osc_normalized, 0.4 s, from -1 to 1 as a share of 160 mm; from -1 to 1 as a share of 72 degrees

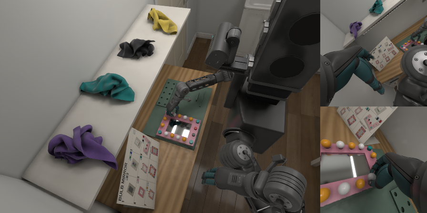R 430 -92 78, -10 3 -99, 66 75 -5, 21, tips 15 27 124, 23 63 125, 6 64 125, -10 43 56. L 72 374 574, 0 0 -100, -100 0 0, 96, tips 15 12 123, 21 -106 124, 4 -106 125, -13 -107 122. Base. Camera 159 537 1250, 28 -47 -84, -93 -36 -11

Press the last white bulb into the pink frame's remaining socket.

[-0.010, 0.012, -0.019, 0.020, 0.028, 0.000, 0.87, 0.000, 0.000, 0.000, 0.000, 0.000, 0.000, 0.000, 0.000, 0.000, 0.000, 0.000, 0.000, 0.000, 0.000, 0.000, 0.000, 0.000, 0.000, -1.00, 0.000, 0.000, 0.000, 0.000, 0.000, 0.000, 0.000, 0.000, 0.000, 0.000, 0.000, 0.000, 0.000, 0.000, 0.000]
